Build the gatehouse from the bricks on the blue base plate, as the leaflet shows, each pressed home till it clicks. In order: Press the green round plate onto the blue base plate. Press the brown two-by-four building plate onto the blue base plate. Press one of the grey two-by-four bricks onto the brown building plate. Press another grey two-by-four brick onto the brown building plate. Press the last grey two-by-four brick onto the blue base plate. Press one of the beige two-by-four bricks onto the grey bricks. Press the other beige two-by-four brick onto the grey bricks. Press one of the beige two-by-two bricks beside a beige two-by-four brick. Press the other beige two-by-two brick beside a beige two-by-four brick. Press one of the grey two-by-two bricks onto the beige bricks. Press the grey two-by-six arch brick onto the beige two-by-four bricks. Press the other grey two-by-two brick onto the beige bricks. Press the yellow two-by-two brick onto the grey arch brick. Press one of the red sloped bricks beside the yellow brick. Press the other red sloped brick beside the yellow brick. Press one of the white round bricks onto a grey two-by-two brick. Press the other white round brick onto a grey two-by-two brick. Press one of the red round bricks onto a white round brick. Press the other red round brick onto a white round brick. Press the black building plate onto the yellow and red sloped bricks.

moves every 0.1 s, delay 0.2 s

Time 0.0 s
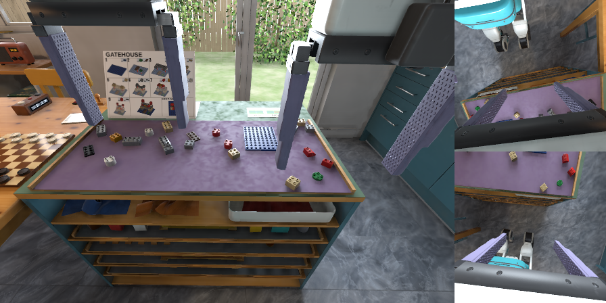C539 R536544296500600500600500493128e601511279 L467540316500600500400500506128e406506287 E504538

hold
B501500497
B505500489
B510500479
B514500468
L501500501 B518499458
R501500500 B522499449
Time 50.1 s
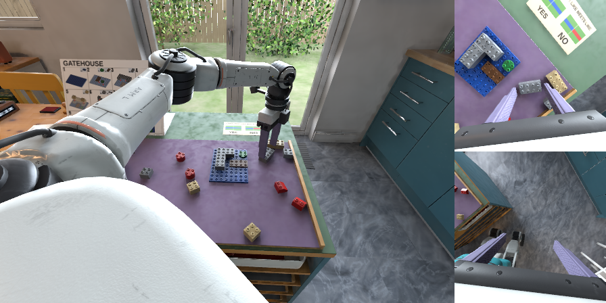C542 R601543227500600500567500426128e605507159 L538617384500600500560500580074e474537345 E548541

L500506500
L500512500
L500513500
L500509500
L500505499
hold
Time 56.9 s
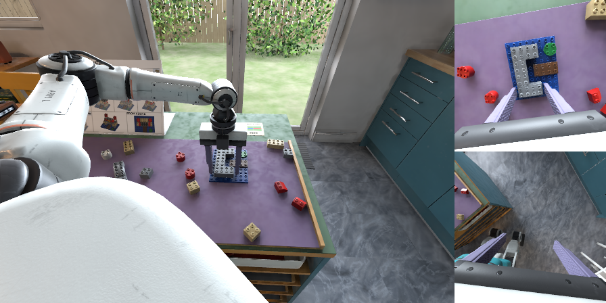C542 R601543227500600500567500426128e605507159 L499620361500600500600500496074e428537341 E548541

L533478526505502500500e531489510
L542487533506503500500
L546495535507504499500
L547499537509504499500
L547500537510504499500
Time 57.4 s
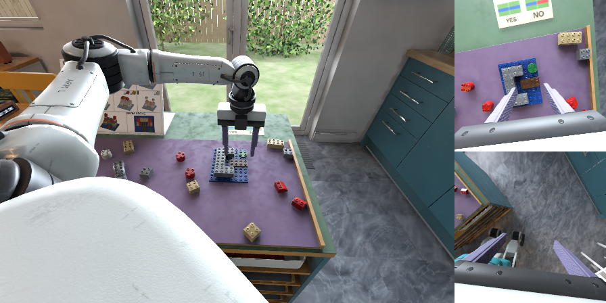C542 R601543227500600500567500426128e605507159 L514609373501600508600500492074e439532345 E548541

L547501537509504498500
L546503536508504498500
L543508534507503499500
L539512530505502499500
L526515520
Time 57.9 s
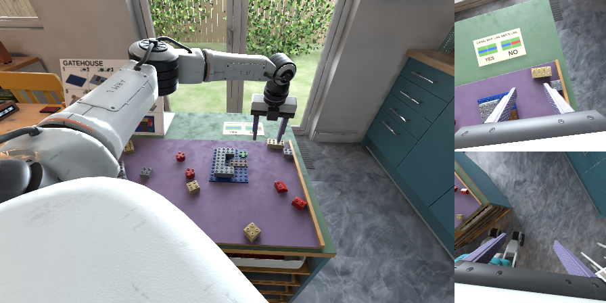C542 R601543227500600500567500426128e605507159 L539609393503598522599500485074e467533346 E548541

L512516511502500499500
L504510505
hold
hold
L500500501
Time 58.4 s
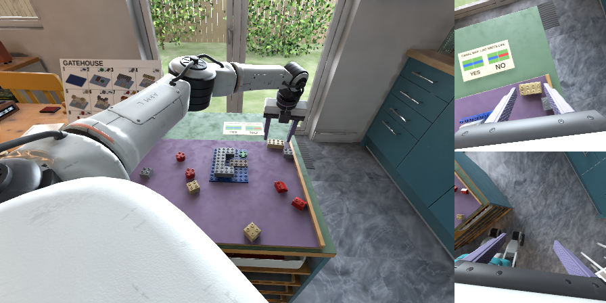C542 R601543227500600500567500426128e605507159 L549616400504597525599500484074e484539343 E548541

hold
hold
hold
L500507500
L499513501
L499514501
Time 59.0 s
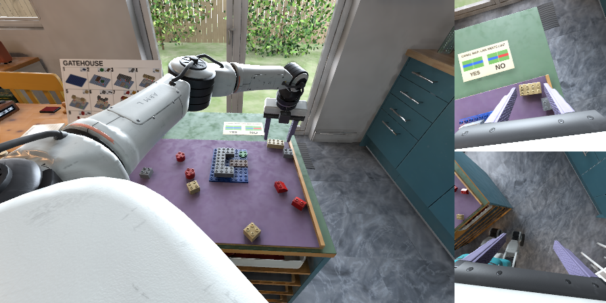C542 R601543227500600500567500426128e605507159 L549616400504597525599500484074e484539343 E548541

L500511500
L500506500
hold
L500500500
hold
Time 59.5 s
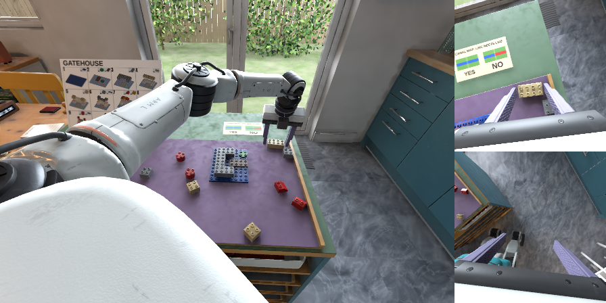C542 R601543227500600500567500426128e605507159 L549621400504597525599500484074e484542342 E548541

L500500500500500500460
L500500500500500500460
L500500500500500500460
hold
L500500500500500500490
L500500500500500500490
L500500500500500500490
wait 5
L500487500
Re500499500 L498475499500502500500e493483503
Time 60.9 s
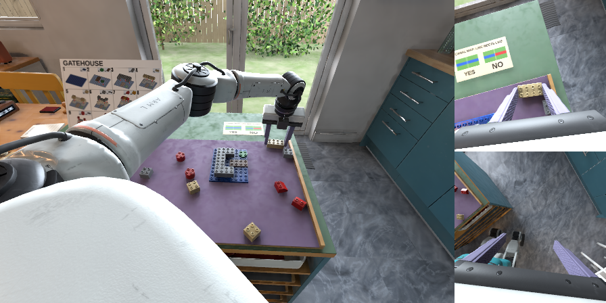C542 R601543227500600500567500426128e605507159 L549622400504597525599500484063e484542342 E548541

L487471492500511500500
L474475484500521500500
L464481477499530500500
L457488472499539501500
L455494470499544501500
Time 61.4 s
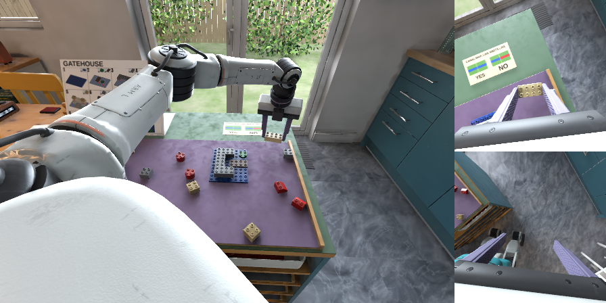C542 R601543227500600500567500426128e605507159 L545612398507596526596500472063e471534346 E548541

L455497469498546500500
L454498468498546500500
L452498468499544501500
L451499468499538501500
L451502469499530500500
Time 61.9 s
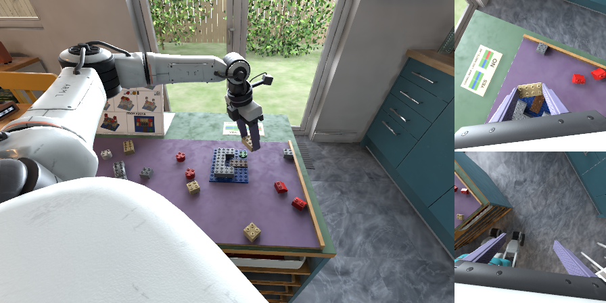C542 R601543227500600500567500426128e605507159 L519607381524596511542500409063e434535343 E548541

L460507476499520500500
L473511484
L486512491
L495510497
L498507500
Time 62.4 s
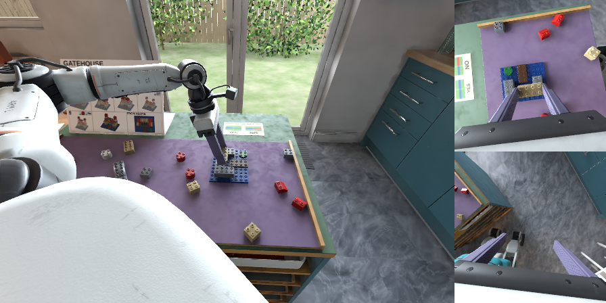C542 R601543227500600500567500426128e606507159 L497609367527596499496500400062e412539333 E548541

L499505500
L500503500
hold
hold
hold
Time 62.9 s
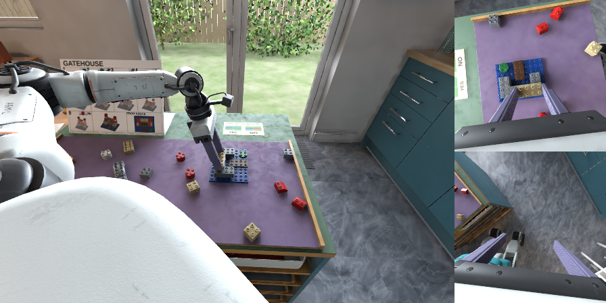C542 R601543227500600500567500426128e605507159 L495612366526597499496500400063e411540332 E548541

hold
L500501499
L500503498
L499504498
L499504499
L500505500
L500507500
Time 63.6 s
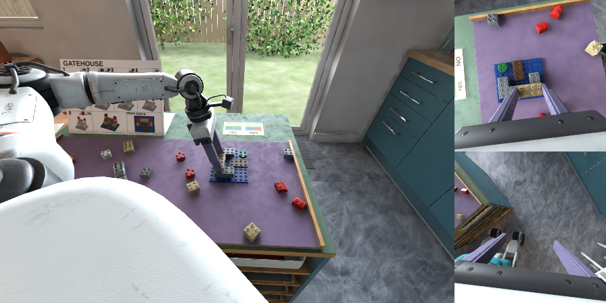C542 R601543227500600500567500426128e605507159 L495614365526597499496500400063e411540332 E548541

L500508500
L500512500500500501500
L500515500
L500515500
hold
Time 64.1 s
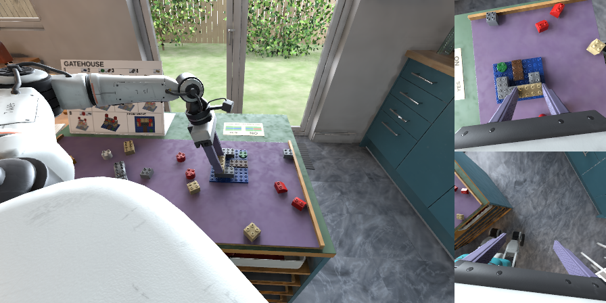C542 R601543227500600500567500426128e606507159 L495616366526597499496500400063e412540333 E548541

hold
L499508500
L499503500
L500501500
hold
hold
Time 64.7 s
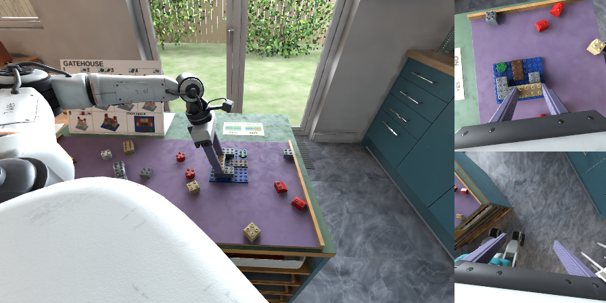C542 R601543227500600500567500426128e605507159 L495615365526597499496500400063e411540332 E548541

hold
L500501500500500500514
L500501500500500500511
hold
hold
hold
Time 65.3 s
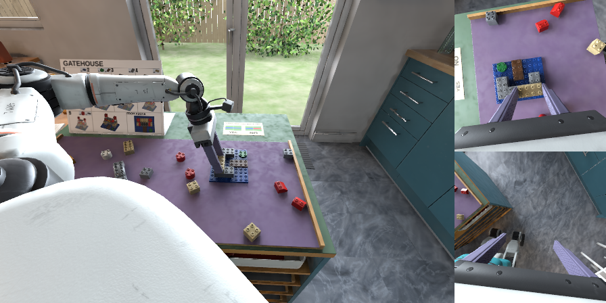C542 R601543227500600500567500426128e605507159 L495616365526597499496500400073e411540332 E548541

hold
L500498500
L499487501500499500500
L495475502500496501500
L476475509500486502500
L456481516499475503500
